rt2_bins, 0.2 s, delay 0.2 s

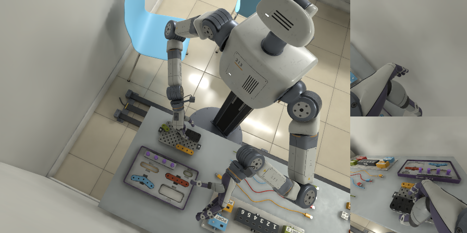R 309 -39 51, -28 60 -75, 91 42 0, 40, tips 15 9 124, 15 84 125, 6 44 74, -10 40 66, -21 39 59. L 568 214 441, 83 -53 -19, -45 -82 35, 96, tips 15 12 123, 21 -106 124, 4 -106 125, -13 -107 122, -28 -104 102. Base. Camera 695 161 1312, -28 -23 -93, -76 65 7

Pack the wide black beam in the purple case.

0 129 128 121 128 128 130 173 128 134 128 128 124 128 128 128 128 128 128 128 128 128 128 128 128 128 128 128 128 0 128 128 128 128 128 128 128 128 128 128 128 128 128 128 128 128 128 128
